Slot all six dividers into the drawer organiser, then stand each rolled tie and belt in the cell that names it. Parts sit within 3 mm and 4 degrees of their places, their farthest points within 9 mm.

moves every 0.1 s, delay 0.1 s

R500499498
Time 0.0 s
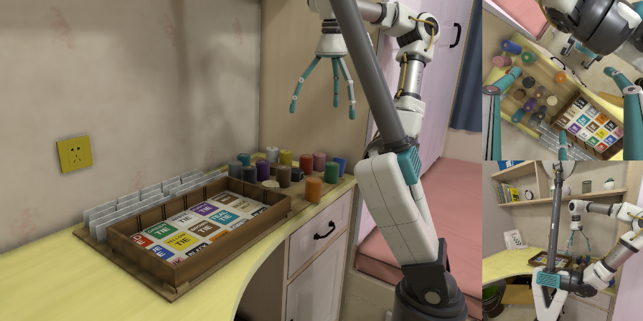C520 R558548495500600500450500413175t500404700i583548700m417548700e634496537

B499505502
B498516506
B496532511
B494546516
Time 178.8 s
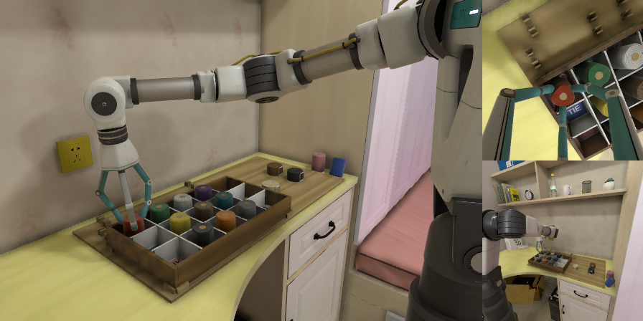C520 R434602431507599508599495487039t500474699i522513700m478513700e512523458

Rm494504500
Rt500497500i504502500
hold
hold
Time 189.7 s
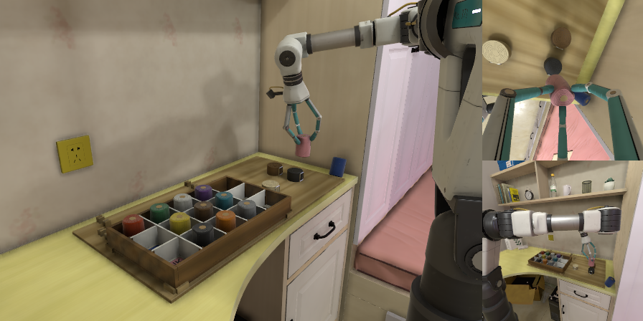C520 R548580531525594522575467557039t500475699i523513699m477513699e616491501

R461498441499508501500
R461499441500508501500
R462499441500508501500e454507506
R462499441499508500500e451505504
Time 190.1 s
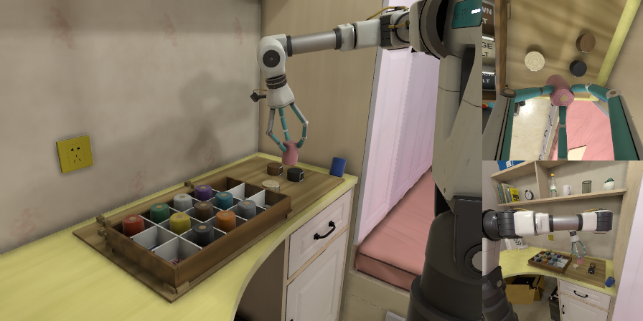C520 R534580512526594520580467551039t500475699i523513699m477513699e603494504

R461498442499508500500
R462498441499508500500
R462498441499507501500
R462498441499507501500
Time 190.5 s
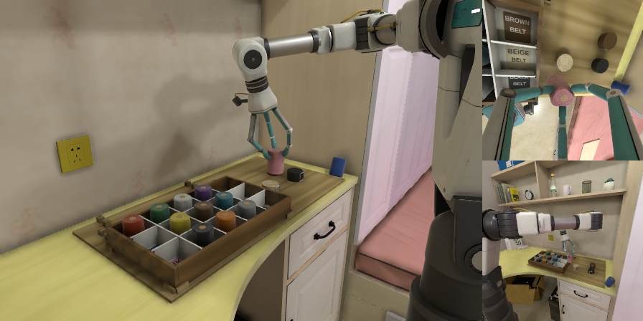C520 R521580492528595517584468543039t500475699i523513699m477513699e585496505

R462499441499507501500
R461499441500508500500e442506487
R461499441500508501500
R461498441500508501500
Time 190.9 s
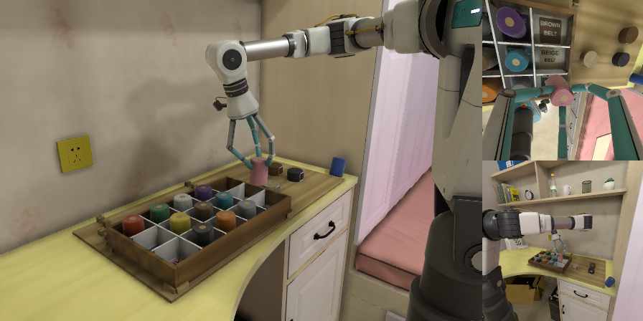C520 R508580472528595514588468536039t500475699i523513699m477513699e565499502

R462499441499507501500
R462498441499507501500
R462499442500508501500
R462499442500508501500
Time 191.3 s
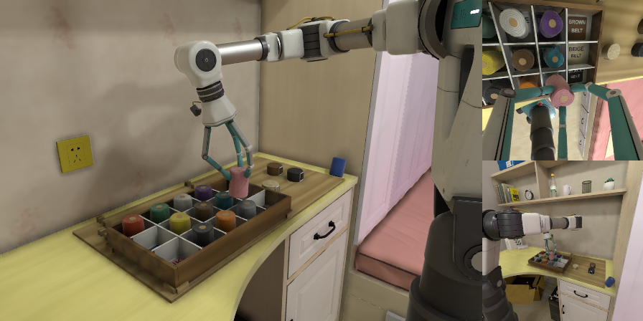C520 R494580452529595511591469528039t500475699i523513699m477513699e545502494

R462499441500508501500
R462498441500507501500
R462498441500507501500
R462499441500507501500
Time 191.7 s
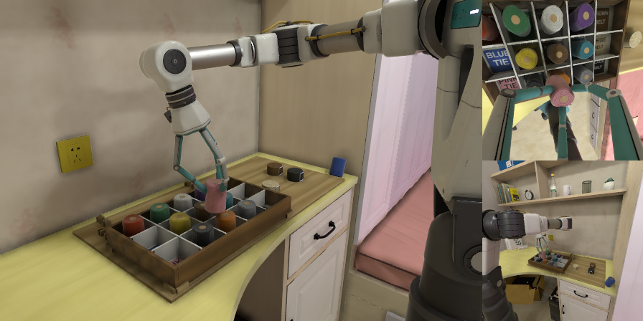C520 R481580432530595509593469520039t500475699i523513699m477513699e528504482

R462502442499508501500
R466511449499507501500
R475524461500505501500
R485537475500503501500
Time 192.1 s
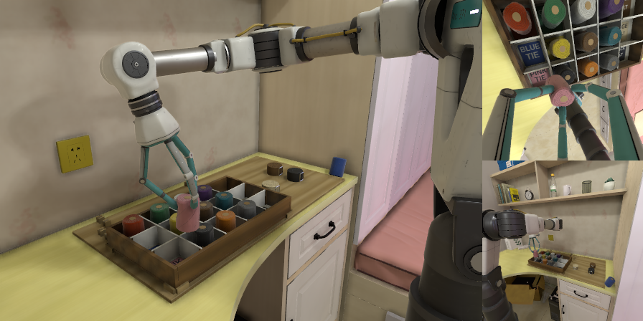C520 R468581413530595506595469511039t500475699i523513699m477513699e513507467

R493545488
R498543496
R500536499
R501525499
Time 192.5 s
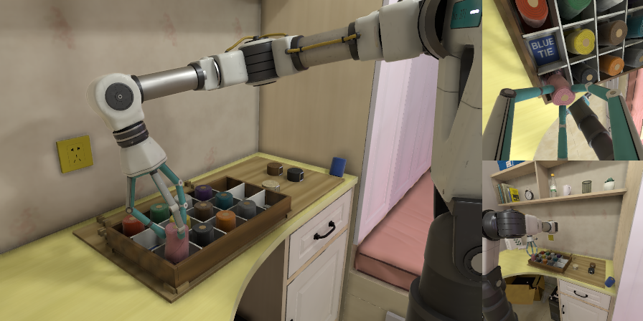C520 R464595407530595505595469509039t500475699i523513699m477513699e510514460

R501515499
R501507499t500499500i499500500
Rt500496500i503502500m497502500
Rt500492500i506504500m493504500
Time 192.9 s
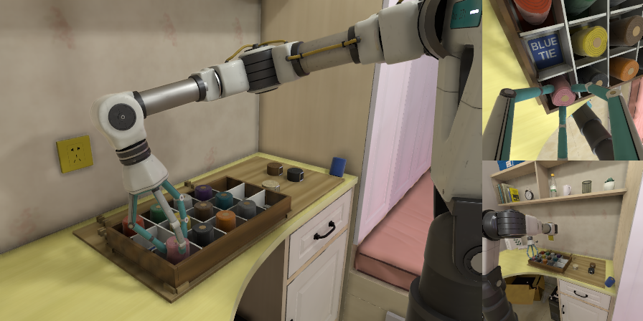C520 R464602407530595505595470509039t500475699i523513699m477513699e510517459

Rt500492500i507504500m493504500
R501499499m495503500
hold
hold
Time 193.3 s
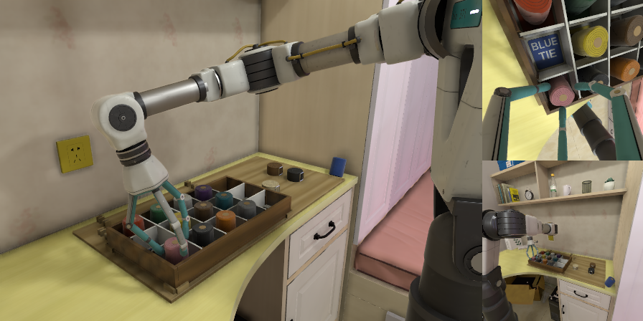C520 R464603406529595505595470509056t500466699i530517700m470517699e510517459

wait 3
R501499499
hold
hold
R501486499
R503474501t500497500i503502500m498501500
R510466510501499500500t500492500i507504500m493504500
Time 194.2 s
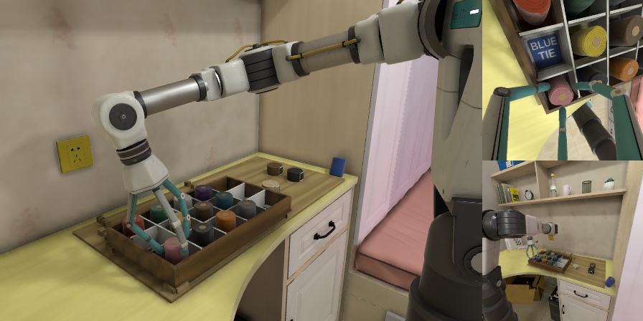C520 R464601407530595505595470509057t500465699i530517700m470517699e510517459

R520469521501497500500
R531478535501495500500
R540488544501494500500m499501500
R544495550502494500500e540490546
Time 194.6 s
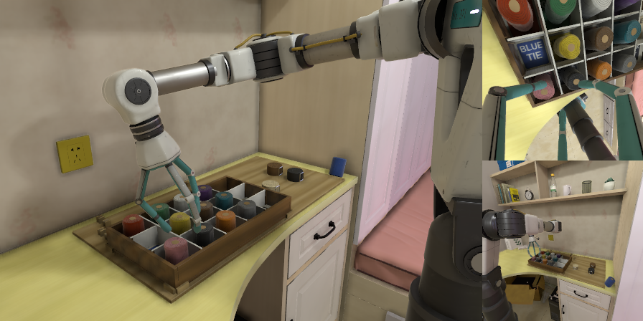C520 R471592415529596507595471512072t500458699i537521699m463521699e514512467

R546498551502493499500e542491543
R545499551502493499500e545490541
R546499550502493499500
R545499550502493500500
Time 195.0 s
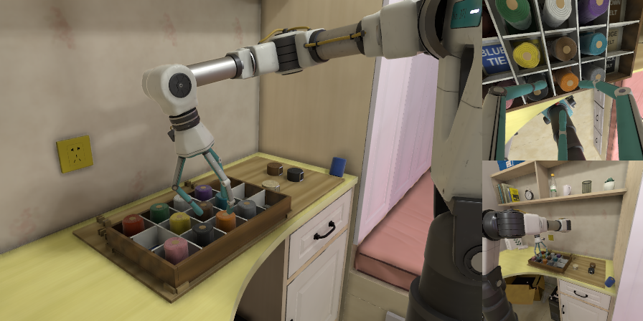C520 R486591433528595511594470519072t500458699i537521699m463521699e529508482

R546499550502493500500
R546499551502493500500
R546499551502494500500
R545499551502494500500
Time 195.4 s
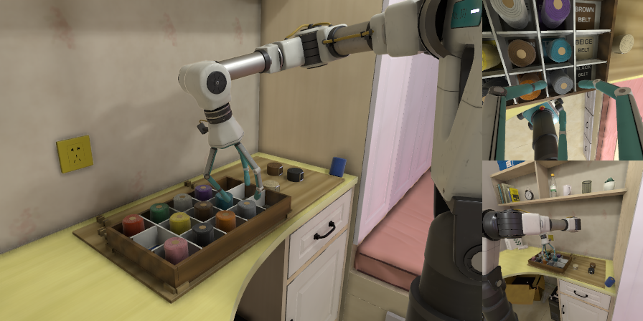C520 R501591451526595515592471526072t500458699i537521699m463521699e547505494

R545499551502494500500
R545499551502493500500
R546498551502493500500
R546498551502493500500
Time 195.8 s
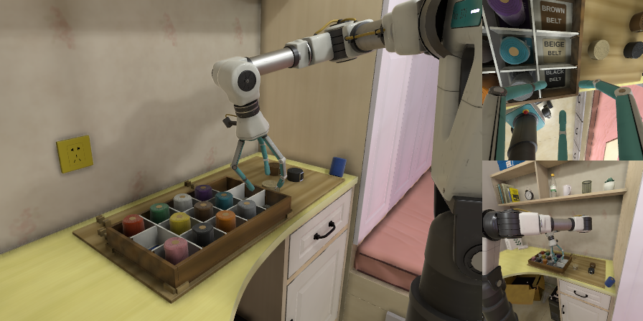C520 R516591469524595519590471533072t500458699i537521699m463521699e568502502

R546498550501493500500
R545498550501493500500
R545499551502493500500
R545499551502493500500
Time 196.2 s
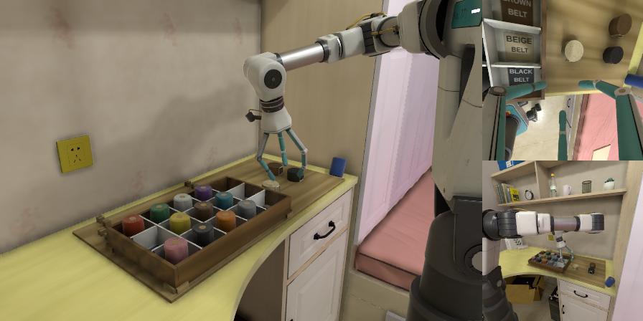C520 R531591487522595521587471540072t500458699i537521699m463521699e591498505

R546499551502493500500
R546498551502493501500
R546498551502494501500e560488484
R546498551502494501500e557489481
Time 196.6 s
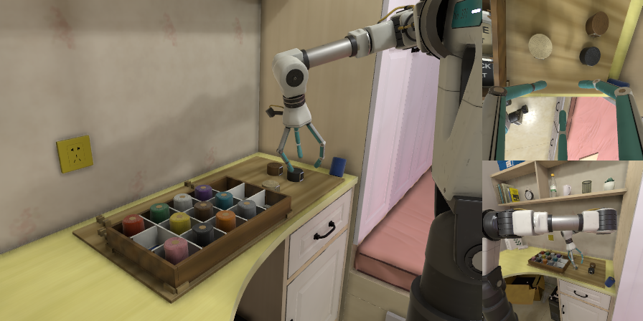C520 R547591505520595525583470546072t500458699i537521699m463521699e613493502

R546499551502493501500e550492480
R545498551502493501500e546490479
R546498551502493501500e541491479
R546499551502493501500e535492480
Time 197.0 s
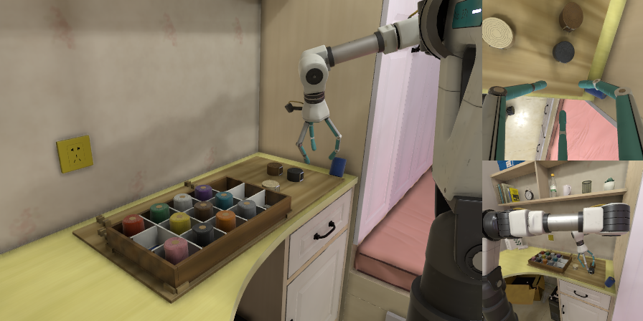C520 R562591523517595528580470552072t500458699i537521699m463521699e631489495

R546499551502493501500e531493481
R546499551502493501500e527493482
R544500550502494501500e522496485
R538507542501495501500e514499490
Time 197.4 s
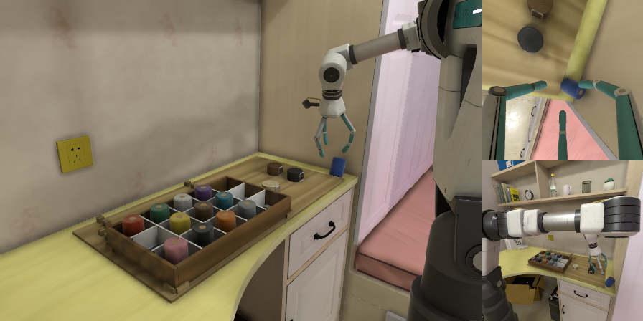C520 R577591542513594531576470558072t500458699i537521699m463521699e642486489

R528512531501496500500e506503496
R516512517501497500500e500503500
hold
hold
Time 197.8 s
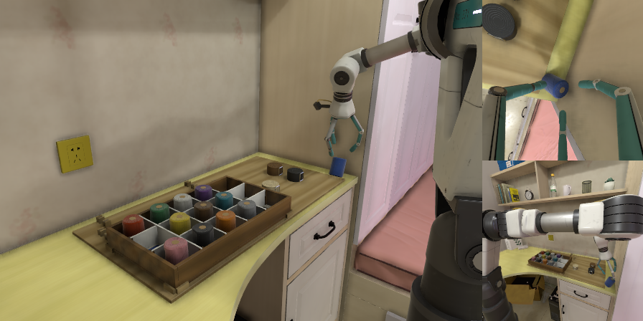C520 R586595552511594532573470561072t500458699i537521699m463521699e646486486

hold
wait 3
R499498499
hold
hold
